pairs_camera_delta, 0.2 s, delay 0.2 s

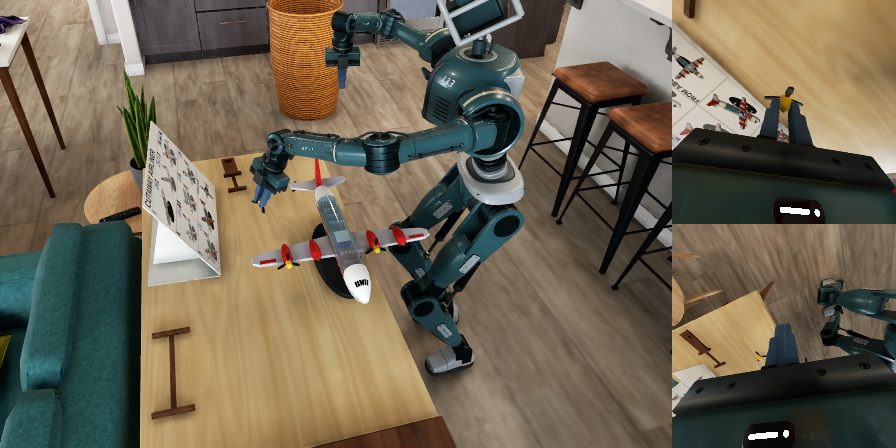R 20 -470 1857, -1 77 64, 100 -4 7, 0. L -217 -68 1588, -35 72 60, 67 64 -38, 14. Base. Camera 1069, 1 -77 -64

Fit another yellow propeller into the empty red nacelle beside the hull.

R: position x=+0 y=+0 z=+0 rotation rx=+0.0 ry=+0.0 rz=+0.1 | L: position x=+0 y=+0 z=+0 rotation rx=-0.1 ry=+0.0 rz=+0.0 grip=-7 | base forward=+0 left=-4 turn_left=+9.2
